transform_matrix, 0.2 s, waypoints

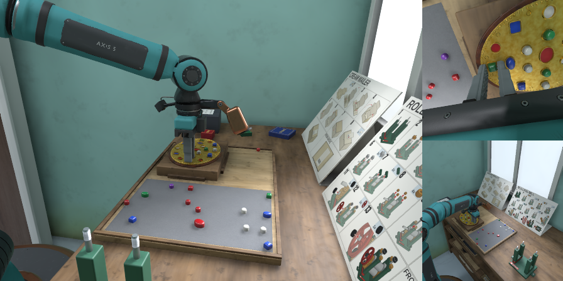R 430 412 69, 0 0 -100, -36 93 0, 17. Camera 858 -190 389, -48 80 -35, 86 52 1
matrix: -0.933 -0.359 0.001 0.430 -0.359 0.933 0.004 0.412 -0.003 0.004 -1.000 0.069; gripper: 0.017

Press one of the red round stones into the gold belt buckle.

matrix: -0.933 -0.359 0.000 0.431 -0.359 0.933 0.003 0.410 -0.001 0.003 -1.000 0.084; gripper: 0.022
